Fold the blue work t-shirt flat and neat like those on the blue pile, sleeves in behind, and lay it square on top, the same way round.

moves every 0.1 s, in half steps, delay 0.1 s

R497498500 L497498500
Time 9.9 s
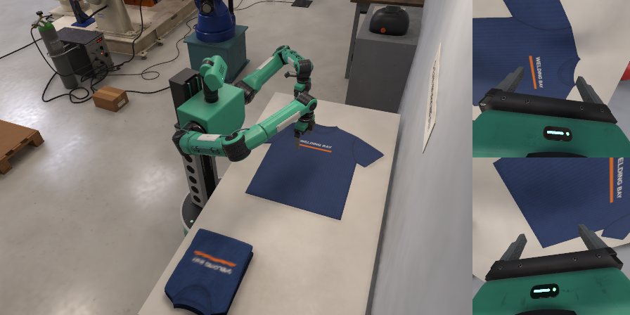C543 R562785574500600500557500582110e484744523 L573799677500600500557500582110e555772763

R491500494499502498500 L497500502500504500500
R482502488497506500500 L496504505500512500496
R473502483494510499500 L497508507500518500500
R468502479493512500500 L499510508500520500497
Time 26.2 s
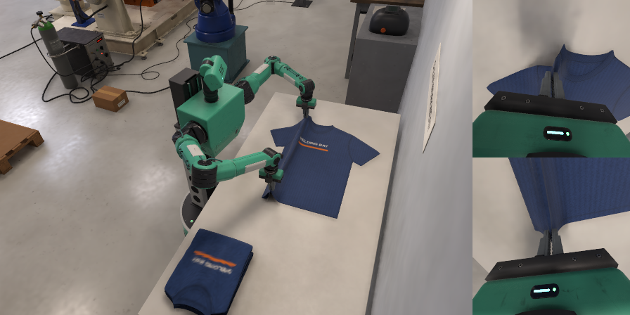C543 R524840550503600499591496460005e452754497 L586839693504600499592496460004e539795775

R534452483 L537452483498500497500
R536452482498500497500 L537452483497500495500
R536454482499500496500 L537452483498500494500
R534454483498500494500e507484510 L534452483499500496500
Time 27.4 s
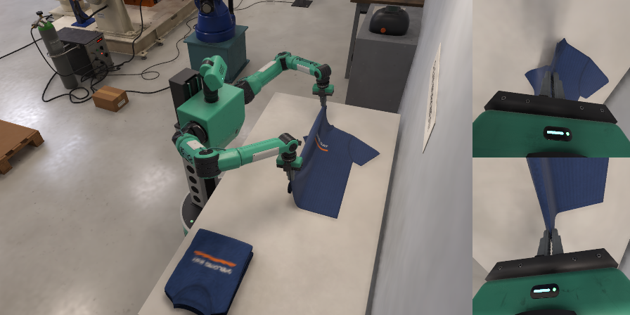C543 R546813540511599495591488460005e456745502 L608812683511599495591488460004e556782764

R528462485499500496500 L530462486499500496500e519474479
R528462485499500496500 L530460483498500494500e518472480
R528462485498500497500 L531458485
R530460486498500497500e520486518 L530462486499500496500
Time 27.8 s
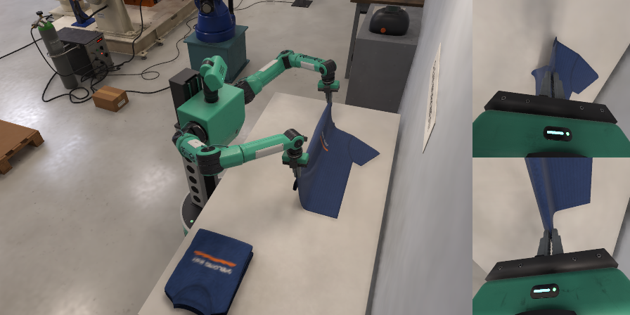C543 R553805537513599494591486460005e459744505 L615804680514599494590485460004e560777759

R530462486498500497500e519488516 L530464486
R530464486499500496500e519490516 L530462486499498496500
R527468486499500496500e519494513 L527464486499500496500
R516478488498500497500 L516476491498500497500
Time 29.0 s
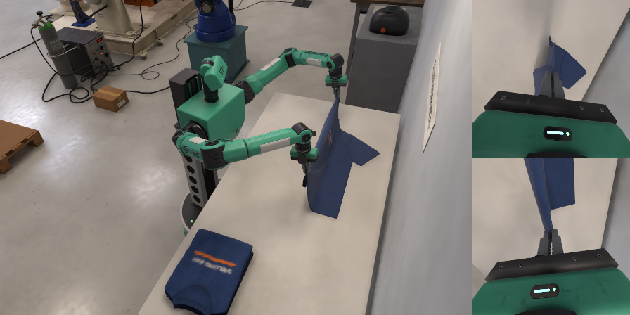C543 R562796533516598492590482461005e463740509 L623795676516598493590482460004e565771753

hold
hold
hold
hold
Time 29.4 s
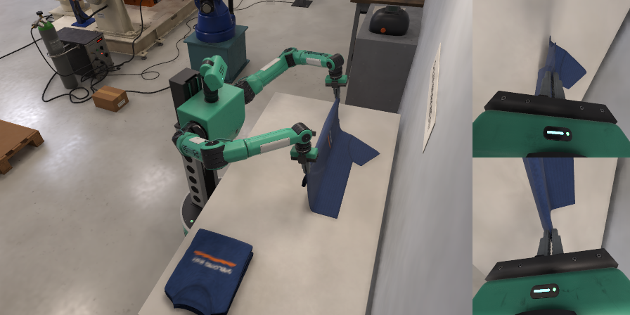C543 R562796533516598492590482461005e463740509 L623795676516598492590482460004e565771753

hold
hold
hold
hold
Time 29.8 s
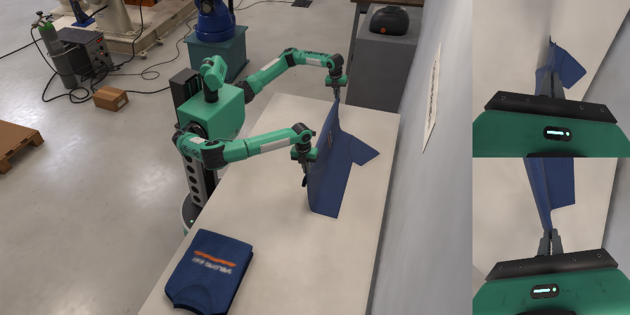C543 R562796533516598492590482461005e463740509 L623795676516598492590482461004e565771753

hold
hold
hold
hold
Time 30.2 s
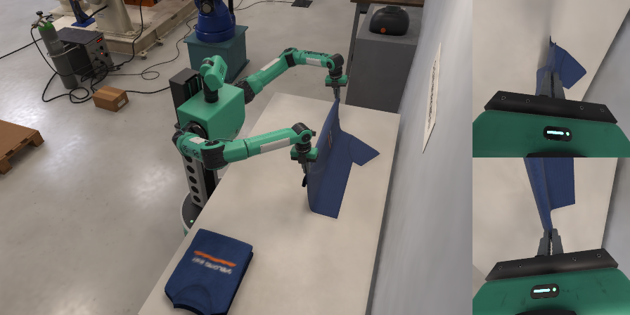C543 R562796533516598492590482461005e463740509 L623795676516598492590482461004e565771753

hold
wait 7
Re504500499 Le503492498
Re506496498 L497498500e502488499
R497500500e506490498 Le500484500
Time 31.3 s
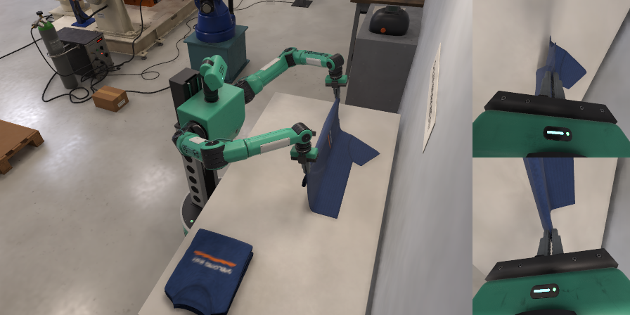C543 R562796533516598492590482461005e463740509 L623795676516598493590482460004e565770753

Re508488497 L496500501e501484502
Re507484495 Le500480503
Re507482495 Le500476503
Re507480495 Le500472503
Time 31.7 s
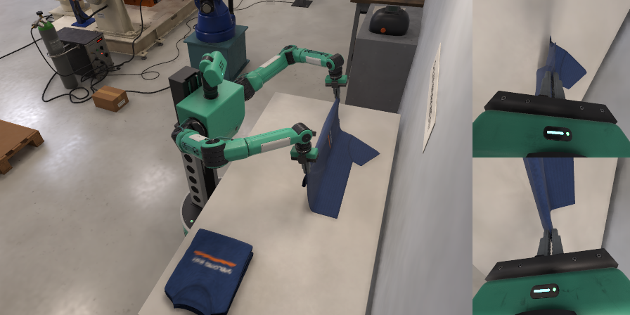C543 R562796533516598492590482461005e464737508 L623795676516598492590482461004e564767754

Re508480494 Le500470503
Re508478494 Le500468503
Re509476496 L496498501e500466503
Re509476496 Le500466503
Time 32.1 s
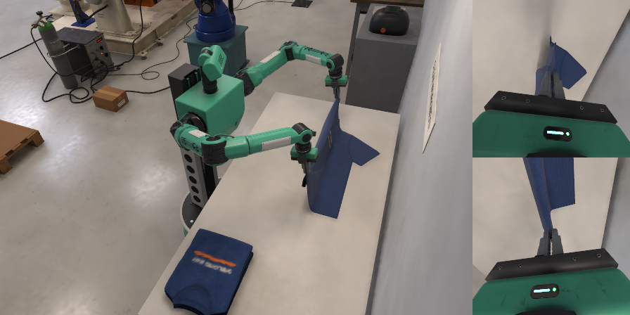C543 R562796533516598492590482461005e464732506 L623795676516598493590482461004e563761755

Re509478496 Le501466502
Re509478496 Le500466500
Re509478496 Le500466500
Re510478497 L496496501e500464500
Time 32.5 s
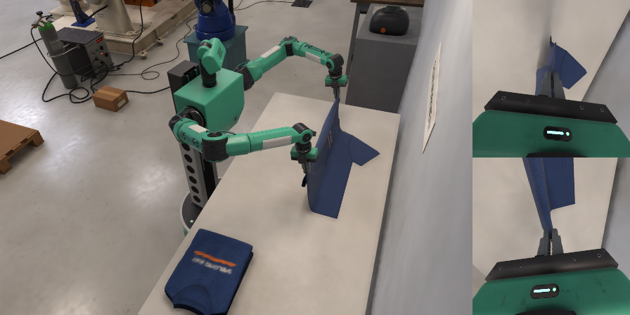C543 R562796533516598492590482461005e466727505 L623795676516598493590482461004e563754757

Re510478497 Le502466499
Re510480497 Le502466499
Re510482497 Le503468498
R496498498e509486499 Le503474498
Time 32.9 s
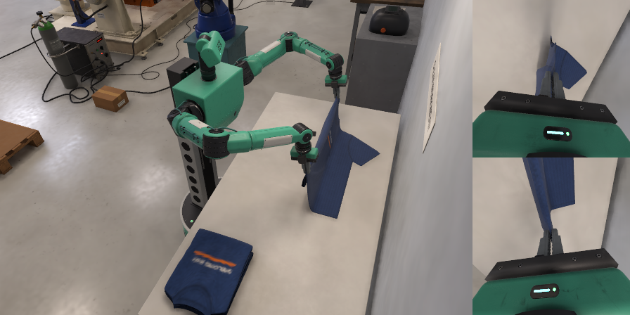C543 R562796534516598493590482461005e467722505 L623795676516598493590482461004e562747757

Re507490500 L496496501
hold
Re506496501 Le504488495
R497494500
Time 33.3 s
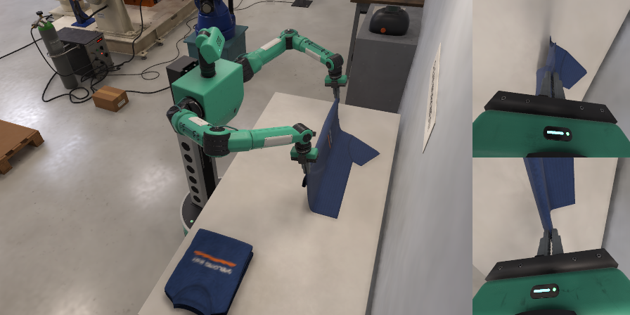C543 R562796533516598493590482461005e468719504 L623795677516598493590482461004e562744758

R497494500
hold
hold
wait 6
R488504504 L488502504
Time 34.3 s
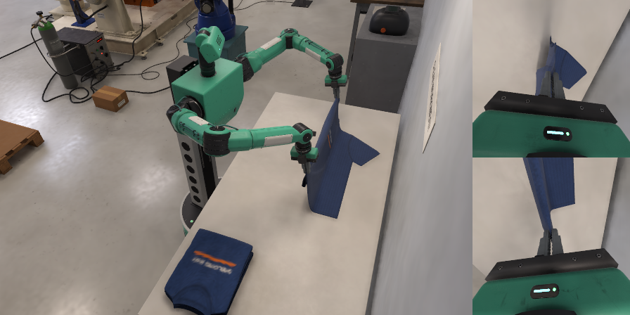C543 R562796533516598493590482461005e468718504 L623795676516598493590482461004e562743758

R480510507 L480506507500500497500
R474512509499500498500 L475510510
R474512509499500496500 L474510509499500498500
R474514509 L474514509499500498500
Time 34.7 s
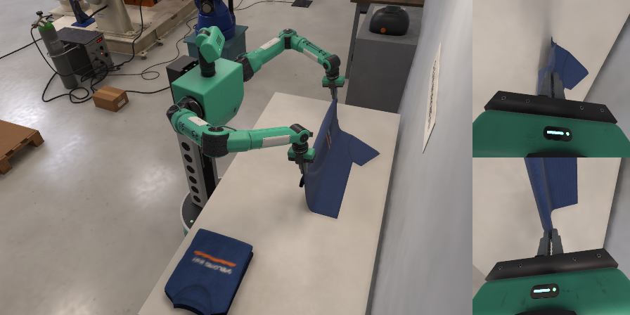C543 R558798535517598492590481461005e466718503 L620797678518598493590481461004e560744760

R476516507499500498500 L475514510498500497500
R476518507499500498500 L475516510
R475518510499500498500 L475516510500500497500
R473518510498500497500 L473518510500500497500
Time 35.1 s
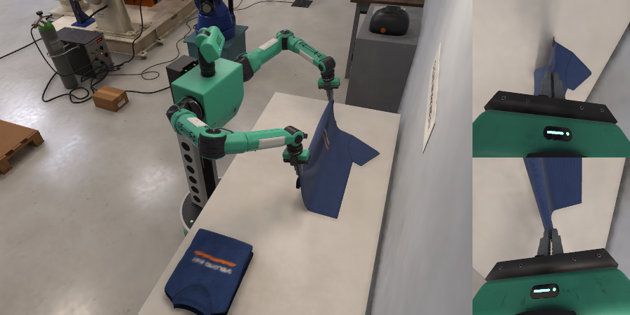C543 R554802537519598492590479461005e464719501 L615801680519598491590479461004e556747764

R473520510 L473520510498500497500
R471522511499500496500 L471522511498500497500
R471524511 L472522513498500497500
R471526511498500497500e494504495 L471524511499500496500
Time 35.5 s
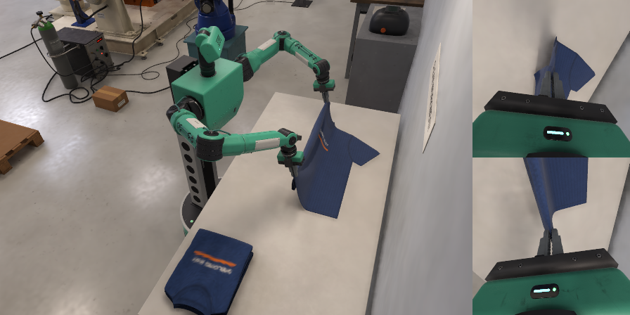C543 R548807539521597491589477461005e461720500 L610806682521597491589477461004e552750767

R471528511e499504498 L471526511
R471528511498500497500e498506497 L471526511499500496500
R471530511e495512493 L469528512
R469530512499500496500e495512493 L469528512498502497500
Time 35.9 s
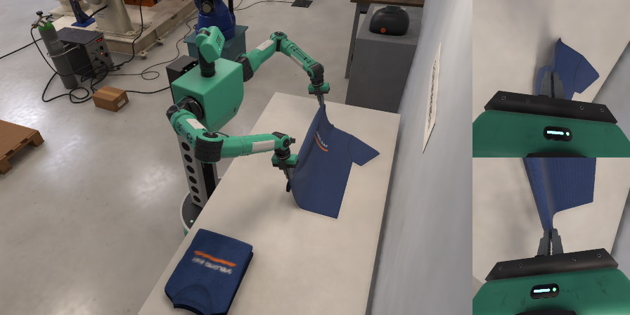C543 R543813542523597489589474462005e460721499 L605812685524597490589474461004e547753771

R471532511 L470530514
R471530511499500496500 L471528511498500497500
R471530511 L471528511499500496500
R470528509498500497500 L471528511499500496500
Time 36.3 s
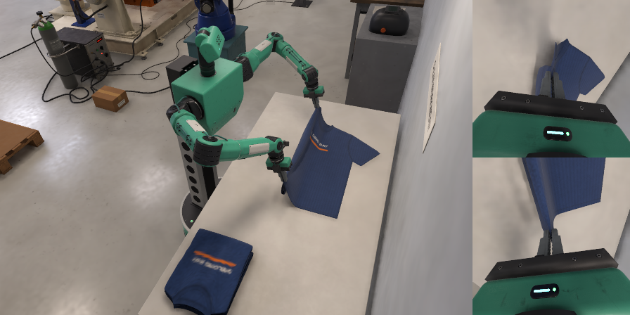C543 R537820544526596489588472462005e459724497 L599819687526596489588472461004e541755774

R473528510 L472526513
R483516507 L482514506499500498500e487508507
R491504501 Le495508503
hold
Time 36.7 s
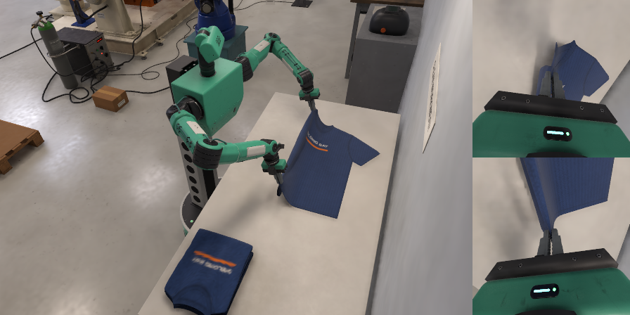C543 R533825546527596488588471462005e459727496 L595824689527596488587470462004e537757777

R497500500
hold
R497498500
hold
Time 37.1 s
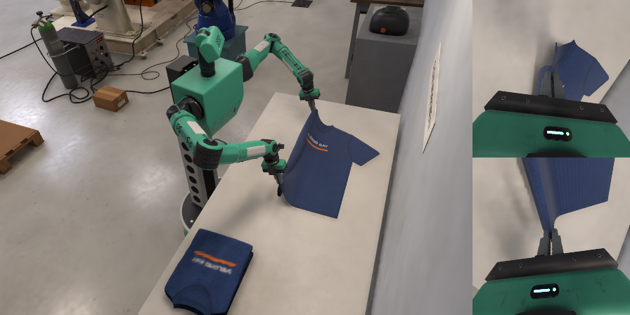C543 R533825546527596488588471462005e459727496 L595824689527596488587471461004e537757777

hold
hold
hold
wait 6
R488506504499500498500 L486506505499500498500
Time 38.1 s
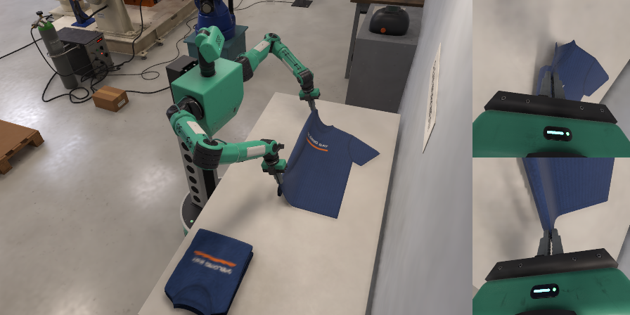C543 R533825546527596488588471462005e458727496 L595824689527596488587471461004e537757777

R477514509 L475514510
R469520512500500497500 L469518512499500496500
R471520511499500496500 L471516511
R473520510e502510499 L473518510499500498500
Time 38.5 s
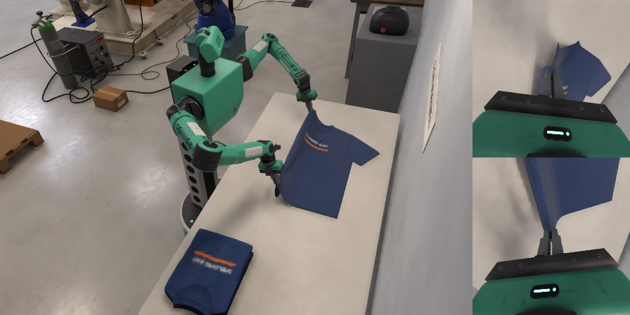C543 R529828548528595488587469462005e458729496 L591827691529595488587469462004e533758778

R474518509 L474518511499500498500e483492507
R474520509499500498500 L474520511e484490509
R474520509 L474518511498500497500e483494504
R474522509499500498500e490538490 L474518509e485498503
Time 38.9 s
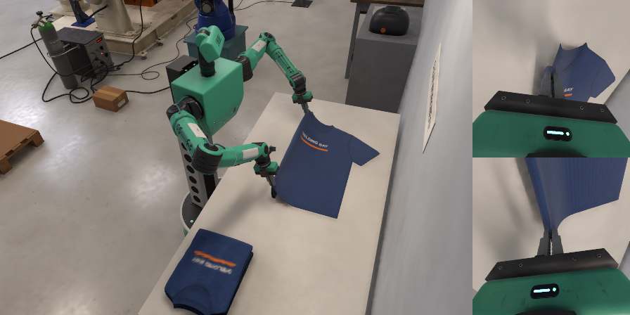C543 R524833550530595487587468462005e457731495 L586832693530595487587468462004e528757780

R477522509e485552486 L477520509e489490505
R475524510499500498500 L477522509500500497500e495486503
R476522507499502496500 L474522509e493488505
R477522509 L474522509499500498500e492492503
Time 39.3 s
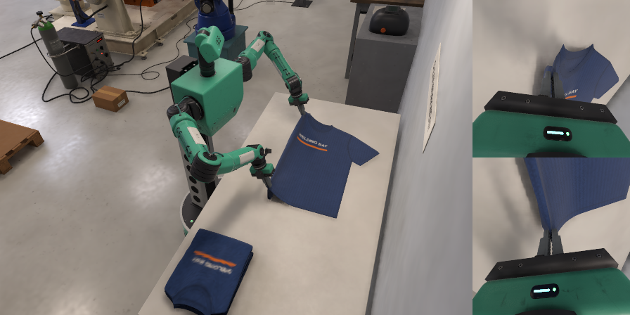C543 R519837552531594486586466463005e455740493 L581837695531594487586466462004e525756782

R477522509499500498500 L477522509499500498500e497488502
R477524509 L479522508e504484499
R480524507499500498500 L480522507499500498500e501488502
R480522507 L480520507e500490503
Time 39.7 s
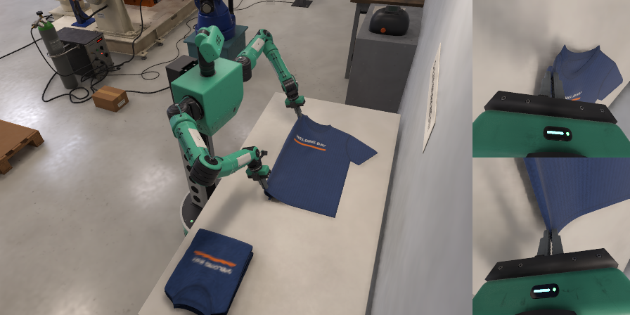C543 R515842554532594486586465462005e455744492 L577842697532594486586465462004e524753782

R480520507499500498500 L479518508499500498500e500490500
R480518507e492528496 L480516507e504488499
R482520506500500497500e487538495 L480518507500500497500e507488495
R483520504e485536496 L483518504e512492496
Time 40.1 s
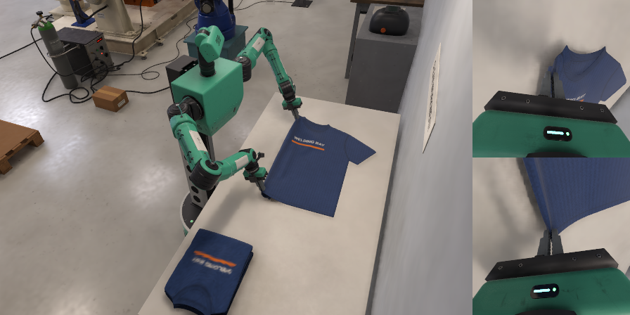C543 R512847555533593485585464462005e455750492 L573846698533593485585464463004e524751782

R483518504499500498500e489534498 L485516506e509494499
R483516507e492530499 L485516506e508492497
R485516506 L483516507e509492499
R486516505 L485514506499500498500e509492496
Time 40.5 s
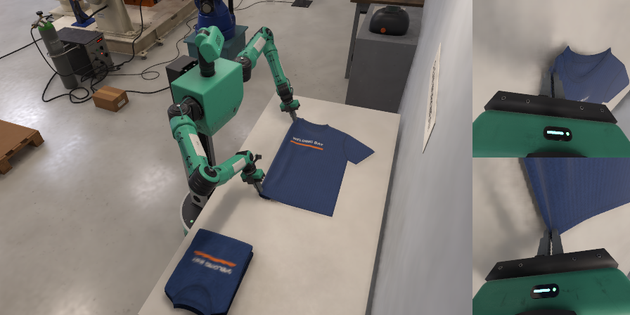C543 R509851557534593485585463462005e452757491 L571850700534593485585463463004e525749782

R485516503499500498500 L486514505e510492497
R485516503 L486514505e514492495
R488512504 L486512505e512494496
R492508503 L491506501
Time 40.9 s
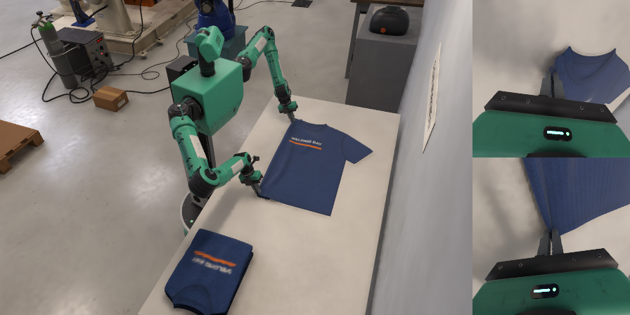C543 R506855557534593484585462463005e451760491 L568854701535593485585462463004e527748781

hold
L497498500
R497498500
hold
R497498500500500500504 L498498501500500500510
R496498501 L498498501500500500505
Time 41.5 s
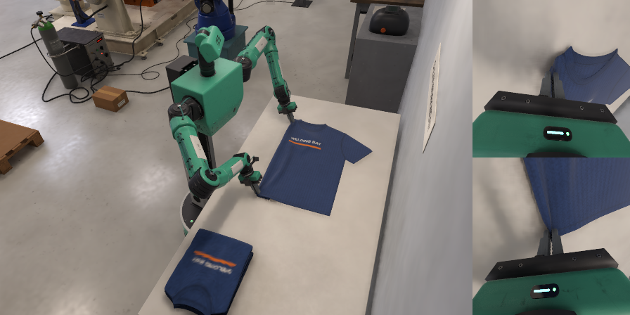C543 R506855558534593484585462463005e451761492 L567854701535593485585462463004e528748781

Le506494498
hold
R497498500502500499508 L494498499500500500508
hold
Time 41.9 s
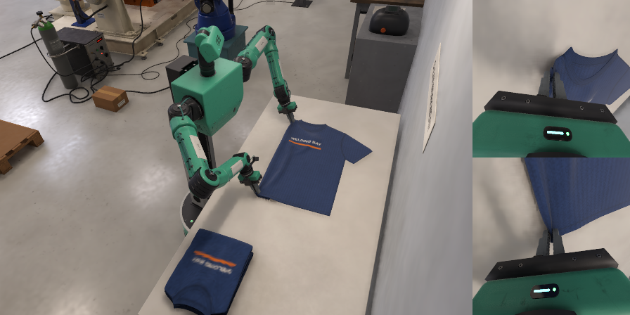C543 R506855558534593484585463463008e451761492 L567854701534593485585463463008e529747780

R496498501500500500509 L496496501500500500514e508490497
R494496502 L496494501e506490498
R494496502501500502509 L494494502501500502509e500496500
R494494502 L494492502
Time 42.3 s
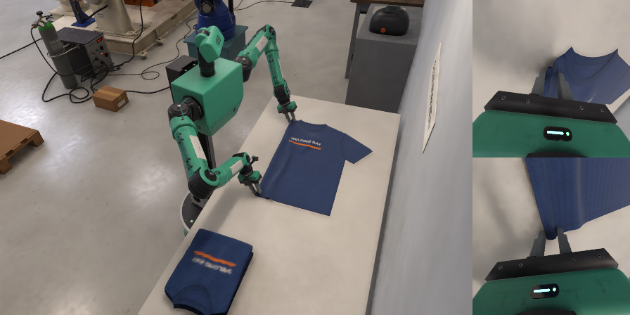C543 R505855558534593485585463463025e451761491 L567854701534593485585463463025e529746780

R492492503501500502504 L491492501501500502504
R490488503502500506500 L490488503502500506500
R490484503504500509504 L489484505504500509504
R488480504505500511500 L489478505505500511500
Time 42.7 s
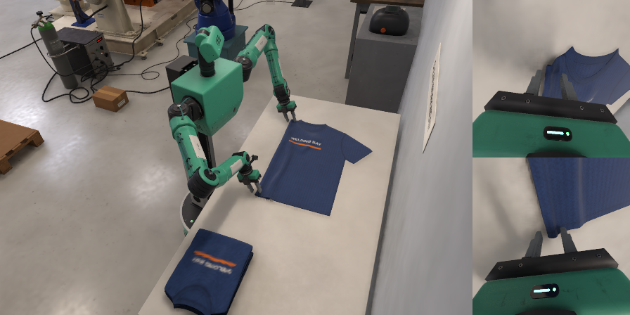C543 R504853559532594486586465462038e451760491 L566853702532594486586465462038e528745781

R488476504505500511504 L490476503504500509504
R490474503504500509500 L490474503504500509500
R492472503504500509500 L492472503504500509500
R496470501505500511500 L497470500505500511500
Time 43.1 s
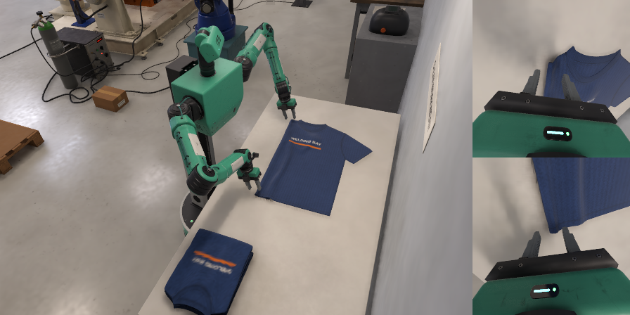C543 R502850559525596489588472461046e450755491 L564849703526596489588472461046e526743781

R500468500505500511504e506462501 L500468497505500511504e503498498
R505468497504500512500 L505466497505500511500e503502498
R509468496504500512500 L509468496505500511500e508504497
R511474495507500513500 L512474496505500511500e516510491
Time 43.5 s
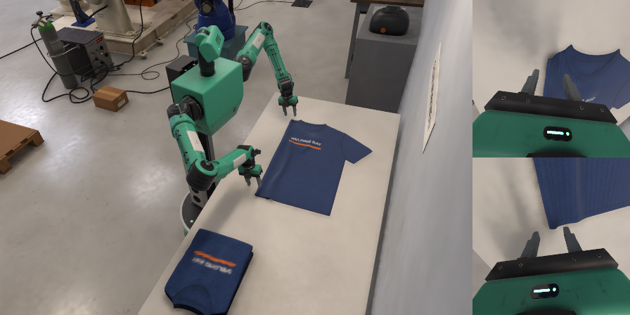C543 R502842559517598492590482461050e451748491 L564841702517598492590482460050e525741782

R514480492505500511500 L514480492505500511500e523512491
R516488491 L517486490
R520492490502500503503 L522492489502500503500
R523492488502500503500 L523494488
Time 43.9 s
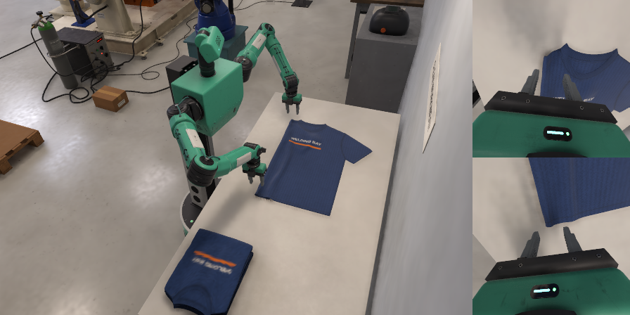C543 R506838558509599495591489460050e452743491 L567837701509599496591490460050e528743780

R528494485 L528494487501500502500
R533494484501500502500e513488505 L533494484502500503500
R537494483501500502500 L538494480
R542496480502500503500 L542494480501500502500
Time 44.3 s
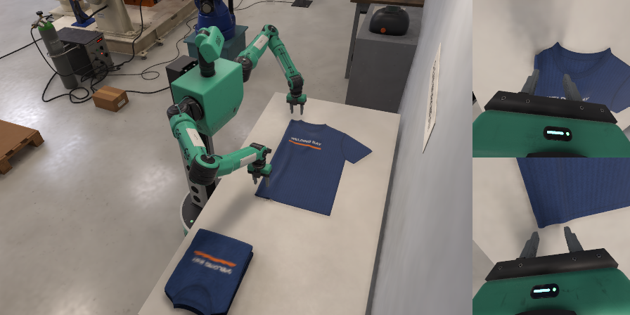C543 R512837555507600497591492460053e454742492 L574836698507600497591492460050e534745778

R544498479 L545496480501498502500
R548496478501500502500 L550496477501500502500
R553494477500500503500 L553496474502500503500
R557496474 L556496472
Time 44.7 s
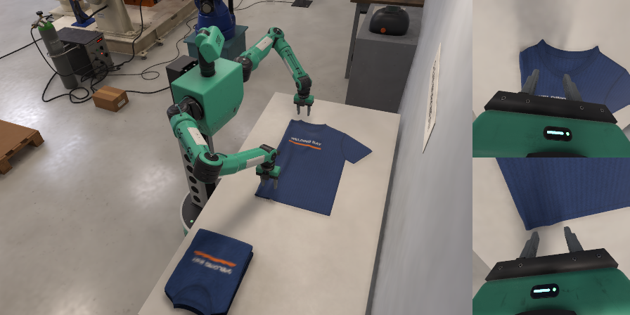C543 R522837551505600498591494460053e458741494 L584836694506600498591494460050e543748773

R561496471501500502500 L561496471501500502500
R563496472502500503500e534504517 L562496470501500502500
R567496470e538504519 L566496468501500502500
R571496469501500502500e540508521 L570498467501500502500
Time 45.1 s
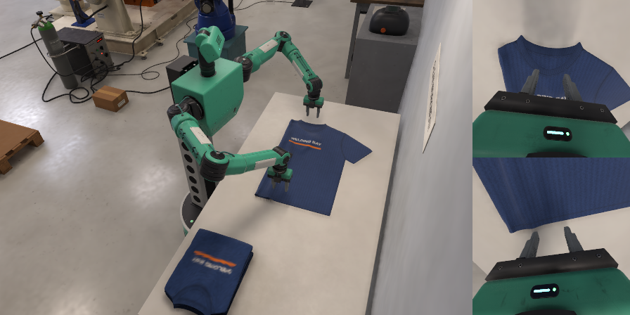C543 R535836545502600499592497460053e464742497 L597835688503600499592497460050e553752766

R574496467501500502500e541514523 L574498467501500502500
R576498465501500502500e547516528 L578498464501500502500
R565498471 L566496468501500502500e549506448
R537496483500500500500 L536496482e530500466
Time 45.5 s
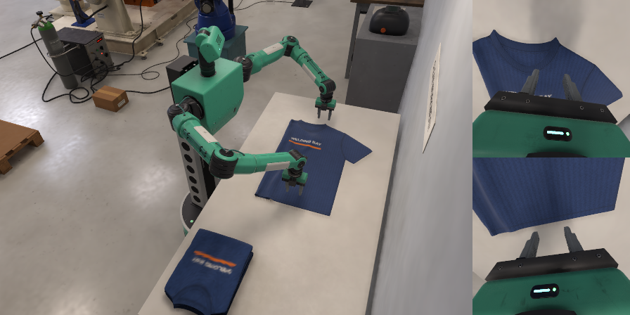C543 R551836538500600500592500460053e473744501 L613835681501600499591499460050e563755756

Le511500487
hold
L496496501
hold
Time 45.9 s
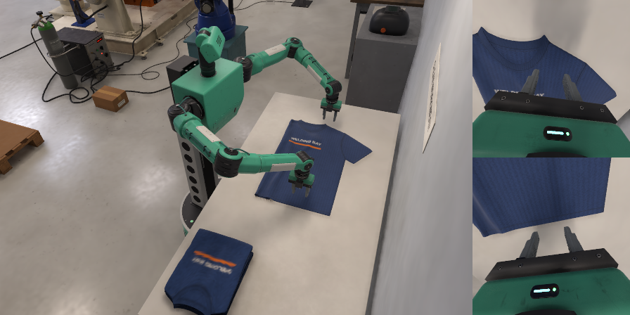C543 R556836536500600500592500460053e476745503 L617835678500600500591500460050e567755753

hold
R499502498 L502500499
R499500498
hold
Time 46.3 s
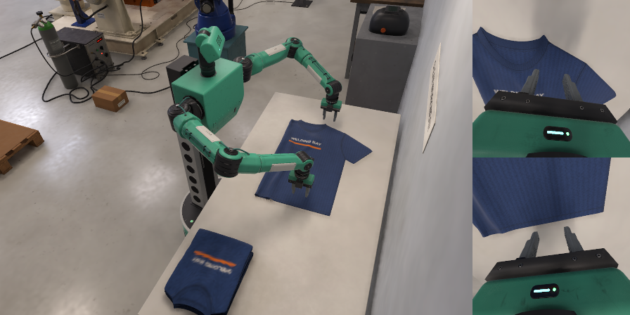C543 R557836536500600500592500460053e476745503 L618835678500600500592499460050e567755753

hold
R508518497 L506516498
R519536496 L512536496
R525546494 L517546496
